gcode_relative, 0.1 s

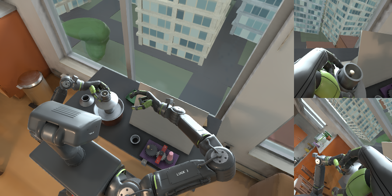R 379 23 350, -63 76 -16, 77 64 4, 50, tips 15 14 124, 24 80 125, 6 79 125, -10 40 66, -21 39 60. L 395 241 217, -5 -83 -55, -100 5 1, 37, tips 14 -9 125, 15 -77 125, 6 -45 63, -10 -43 56, -22 -42 51. Base. Camera -33 -321 1111, 50 32 -81, 55 -84 1

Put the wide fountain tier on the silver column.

T1 G91 G1 X0.0 Y0.0 Z0.0 A0.0 B0.0 C0.0 S50.7
T2 G91 G1 X-0.3 Y0.5 Z-3.4 A0.0 B0.0 C0.0 S22.0
